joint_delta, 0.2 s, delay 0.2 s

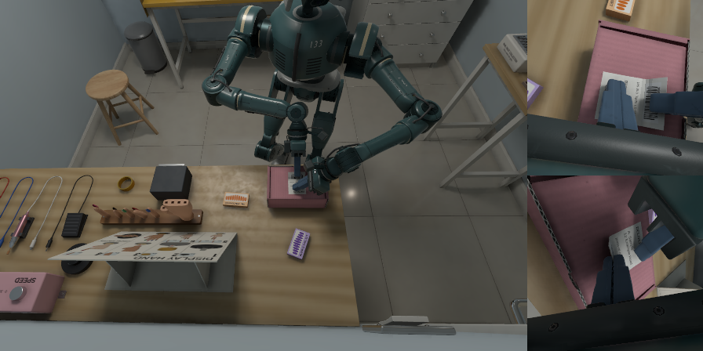R joints 85 3 -89 94 -134 79 -14, 500 121 96, 61 22 -76, 72 25 65, 0. L joints 80 49 -81 91 -76 55 -37, 554 136 95, 24 -61 -75, -95 -31 -5, 0. Torso joints 264. Base. Camera 958 212 892, -45 -22 -87, -35 94 -5

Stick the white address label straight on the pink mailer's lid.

R500500500500500500500499 L493517493549478482534500 B500500500
